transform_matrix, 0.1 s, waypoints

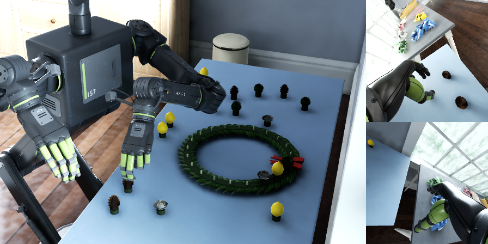R 382 -412 1075, 0 0 -100, 100 0 0, 96, tips 15 -12 123, 21 106 124, 4 106 125, -13 107 122, -28 104 102. L 361 -151 907, 0 1 -100, -42 91 0, 42, tips 15 -19 124, 24 -75 125, 6 -75 125, -10 -41 66, -21 -39 59. Base. Camera 1235 -1046 1775, -54 68 -50, 78 63 2
right matrix: 0.000 1.000 -0.003 0.382 1.000 0.000 0.000 -0.412 0.000 -0.003 -1.000 1.075; gripper: 0.096; thumb: 0.015 -0.012 0.123; index: 0.021 0.106 0.124; middle: 0.004 0.106 0.125; ring: -0.013 0.107 0.122; little: -0.028 0.104 0.102
left matrix: -0.907 -0.422 0.002 0.361 -0.422 0.907 0.005 -0.151 -0.004 0.004 -1.000 0.907; gripper: 0.042; thumb: 0.015 -0.019 0.124; index: 0.024 -0.075 0.125; middle: 0.006 -0.075 0.125; ring: -0.010 -0.041 0.066; little: -0.021 -0.039 0.059
base: 0.000 0.000 0.000

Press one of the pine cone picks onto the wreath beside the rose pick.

right matrix: 0.000 1.000 -0.002 0.383 1.000 0.000 -0.001 -0.412 -0.001 -0.002 -1.000 1.075
left matrix: -0.946 -0.325 0.002 0.337 -0.325 0.946 0.006 -0.183 -0.004 0.005 -1.000 0.894; index: 0.023 -0.076 0.125; middle: 0.006 -0.076 0.125; ring: -0.010 -0.040 0.065
base: -0.001 0.000 0.000
